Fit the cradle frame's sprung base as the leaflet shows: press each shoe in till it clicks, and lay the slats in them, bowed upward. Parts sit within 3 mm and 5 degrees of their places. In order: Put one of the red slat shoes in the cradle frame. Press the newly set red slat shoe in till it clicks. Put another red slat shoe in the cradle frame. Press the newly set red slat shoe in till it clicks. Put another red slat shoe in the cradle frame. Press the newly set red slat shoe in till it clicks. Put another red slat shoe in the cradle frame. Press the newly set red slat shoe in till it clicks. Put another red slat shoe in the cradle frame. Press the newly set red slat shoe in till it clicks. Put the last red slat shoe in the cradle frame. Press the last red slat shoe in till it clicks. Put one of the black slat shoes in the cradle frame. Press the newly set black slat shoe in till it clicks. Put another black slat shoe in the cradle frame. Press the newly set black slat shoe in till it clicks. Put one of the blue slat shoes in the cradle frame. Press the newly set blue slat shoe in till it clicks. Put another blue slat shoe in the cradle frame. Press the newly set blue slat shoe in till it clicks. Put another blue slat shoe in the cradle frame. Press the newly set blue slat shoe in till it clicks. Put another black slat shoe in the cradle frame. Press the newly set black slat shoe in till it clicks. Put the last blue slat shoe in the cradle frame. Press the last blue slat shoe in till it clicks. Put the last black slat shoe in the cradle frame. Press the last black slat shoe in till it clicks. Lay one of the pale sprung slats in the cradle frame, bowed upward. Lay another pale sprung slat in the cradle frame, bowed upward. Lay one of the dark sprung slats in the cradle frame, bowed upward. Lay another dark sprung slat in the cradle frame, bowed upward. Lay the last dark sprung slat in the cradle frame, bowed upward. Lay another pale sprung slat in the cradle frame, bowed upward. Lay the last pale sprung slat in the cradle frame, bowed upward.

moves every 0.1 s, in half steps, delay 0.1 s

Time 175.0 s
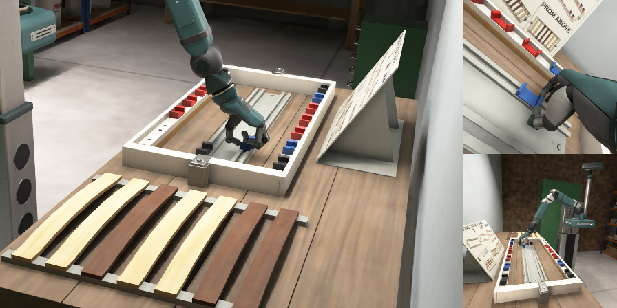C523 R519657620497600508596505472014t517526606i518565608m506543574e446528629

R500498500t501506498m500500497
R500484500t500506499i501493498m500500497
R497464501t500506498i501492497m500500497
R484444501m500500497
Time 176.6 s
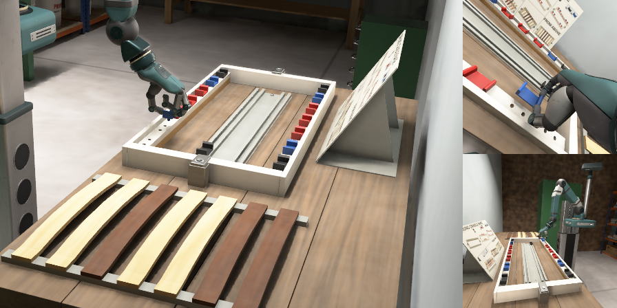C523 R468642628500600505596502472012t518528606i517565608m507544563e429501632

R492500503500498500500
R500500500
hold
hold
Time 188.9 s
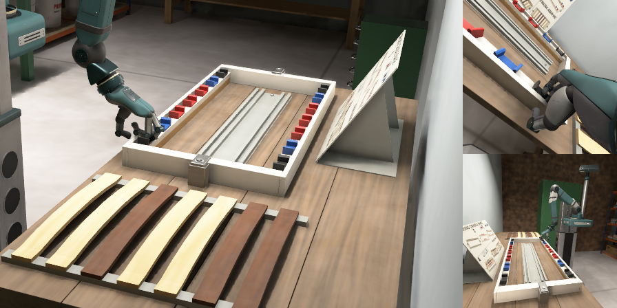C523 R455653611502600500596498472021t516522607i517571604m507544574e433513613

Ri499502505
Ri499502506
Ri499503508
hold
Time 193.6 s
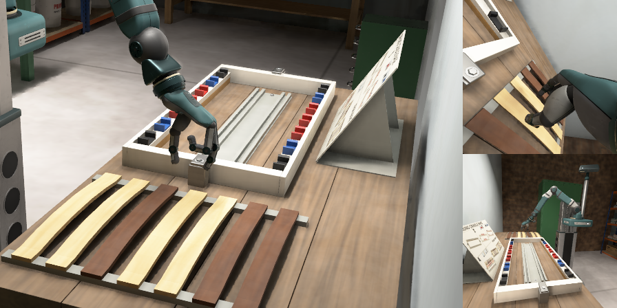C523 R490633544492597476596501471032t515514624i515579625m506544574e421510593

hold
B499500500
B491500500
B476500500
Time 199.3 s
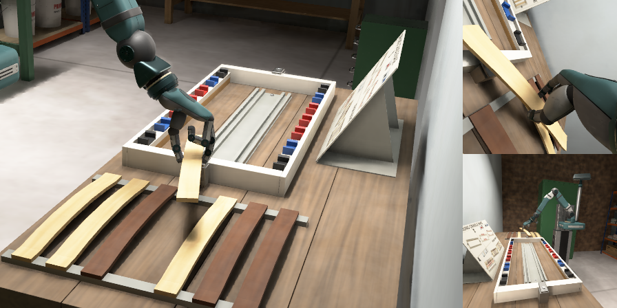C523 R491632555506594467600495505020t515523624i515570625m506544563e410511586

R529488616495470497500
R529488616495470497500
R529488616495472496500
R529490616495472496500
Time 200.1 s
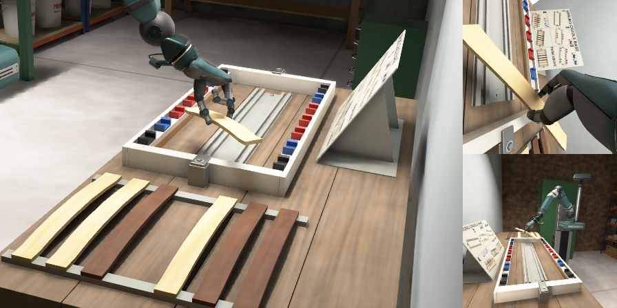C523 R503627601525590465589493545020t515523624i515570625m506545563e413510604

R529490616494472495500
R527490615495472496500
R527490615495474496500
R526490614495474496500
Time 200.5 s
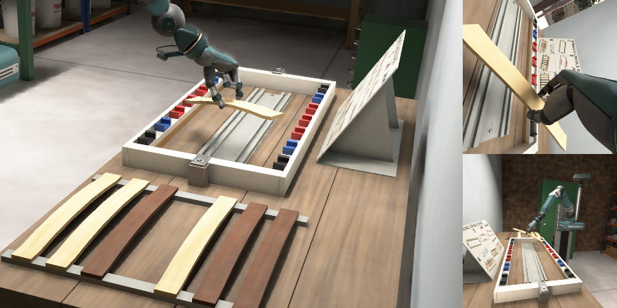C523 R509625623534588467578493562020t515523624i515570625m506545563e414512613

R526490614495474496500
R527490615495476496500
R527490617495476496500
R526492614495476497500
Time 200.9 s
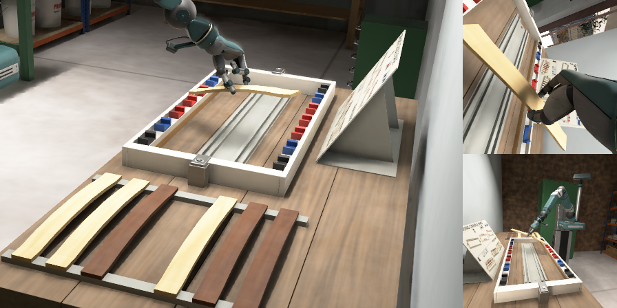C523 R515623646542586470566493575020t515523624i515570625m506545563e417516622

R526492614493476497500
R526494614495478496500
R525496616495478496500
R526498614495480496500
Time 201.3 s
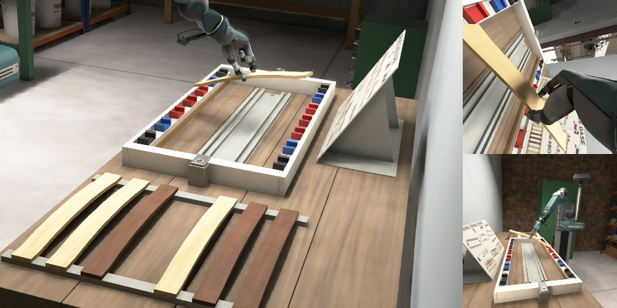C523 R521622669548583474553496585020t515523624i515570625m506545563e419523631

R526500614494480495500
R526500614495480496500
R526500614494480495500
R527500610495482496500
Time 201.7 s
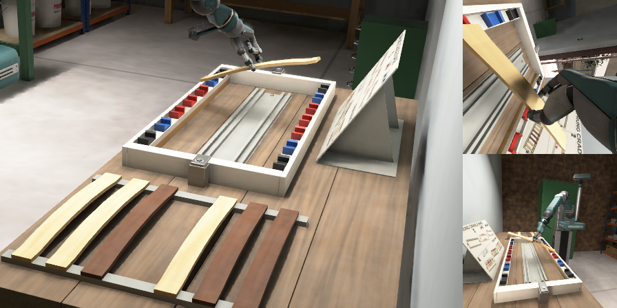C523 R527621692554581477540499591020t515523624i515570625m506545563e423535641

R524500604495484496500
R519500582497486496500
R513498557497490496500
R506498529
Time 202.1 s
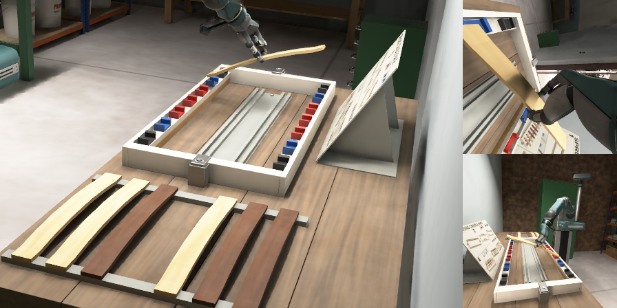C523 R532622711558579480530501595020t515523624i515570625m506545563e425549648

hold
R499498502
hold
hold
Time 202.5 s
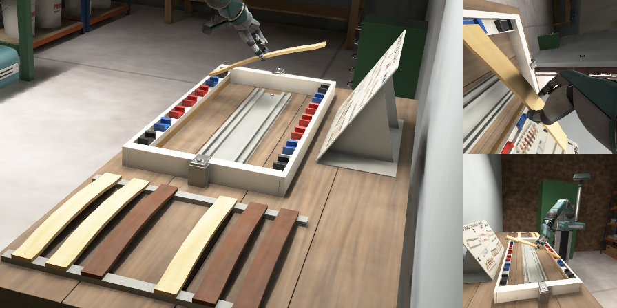C523 R532621713559579481529501596020t515523624i515570625m506545563e425550649

hold
B504500500
B516500500
B532500500
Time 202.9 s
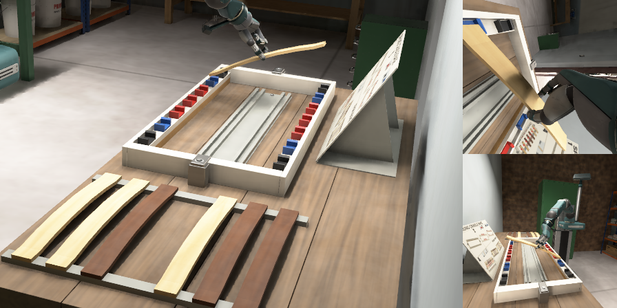C523 R532621714559579481529501596020t515523624i515570625m506545563e426550651

B546500500
B553500500
B551500501
B543500501
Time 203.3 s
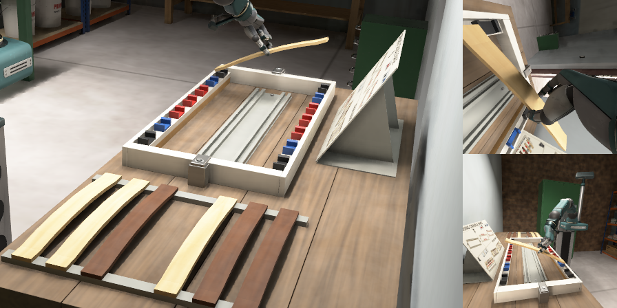C523 R538622733559579481529501596020t515523624i515570625m506545563e432550670

B528500500
B512500500
hold
hold
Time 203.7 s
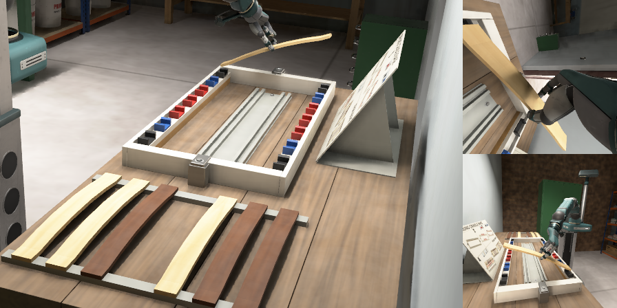C523 R540622742559579481529501596020t515523624i515570625m506545563e434550677

R499500502
hold
hold
hold
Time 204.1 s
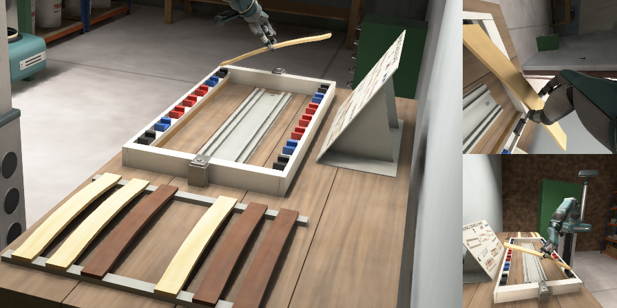C523 R540622742559579481529501596020t515523624i515570625m506545563e434550677

hold
hold
hold
hold
hold
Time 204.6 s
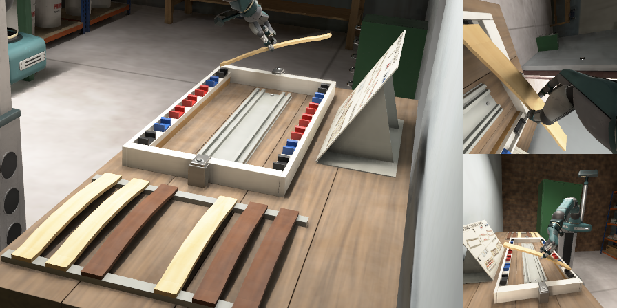C523 R540622742559579481529501596020t515523624i515570625m506545563e434550677

hold
R500500500
R498506504
R497516505503500499500
R497524505
R499530502
R499532502
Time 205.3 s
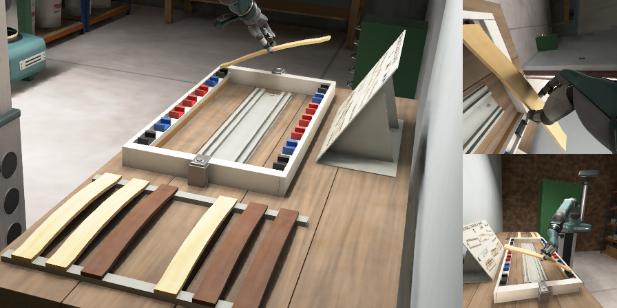C523 R540625743559578482529500596020t515523624i515570625m506545563e434552678

R502534501
R503544499
R505556498499500497500
R503560499
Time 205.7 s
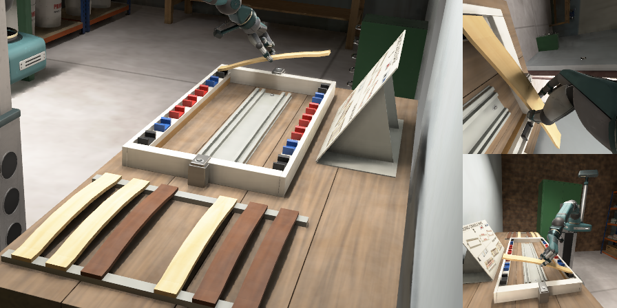C523 R540633743559578482529500596020t515523624i515570625m506545563e435559679

R500558500
R500544500500500500500
R500530500
R498520499t503516497
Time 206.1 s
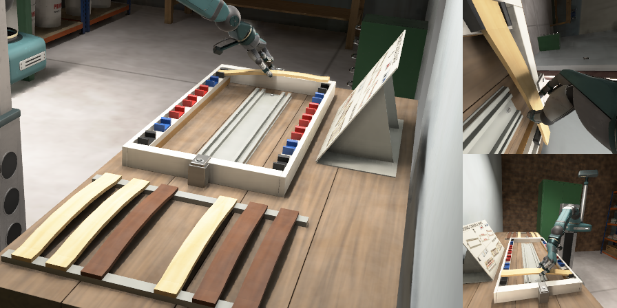C523 R541644743560578482529500596020t514523624i515570625m506545563e436566679

R497516501t503512498i502488497
Rt501504499i501496499
Rt500499500i500501500
Rt500498500i500504500
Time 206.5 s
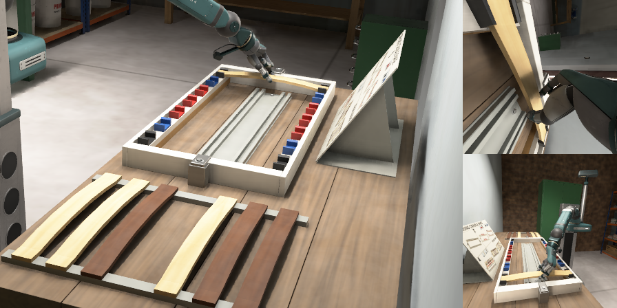C523 R541647743560578482529500596021t514521624i515570625m506545563e436567679

Rt500496500i500505500
R500500500t500493500i500508500m500499505
Rt501494500i500506500m500500506
Rt501498500i500503500m500500506
